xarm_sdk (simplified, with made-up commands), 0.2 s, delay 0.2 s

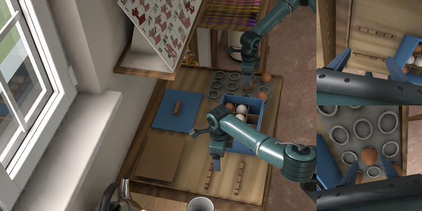R 424 -310 75, 0 0 -100, -20 -98 0, 53. L 539 144 140, 0 0 -100, -19 -98 0, 86. Base. Camera 513 1111 1428, 15 -68 -72, -99 -10 -11
right.set_servo_cartesian([424.0, -310.3, 74.5, 179.9, 0.0, -11.3])
right.set_gripper_position(412)
left.set_servo_cartesian([538.9, 143.5, 139.7, -179.8, 0.1, -11.0])
left.set_gripper_position(667)
base.move(0.0, 0.0, 0.0)

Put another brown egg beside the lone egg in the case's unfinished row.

right.set_servo_cartesian([424.0, -310.1, 60.6, 179.9, -0.1, -11.3])
left.set_servo_cartesian([538.9, 143.6, 139.6, -179.8, 0.1, -11.0])
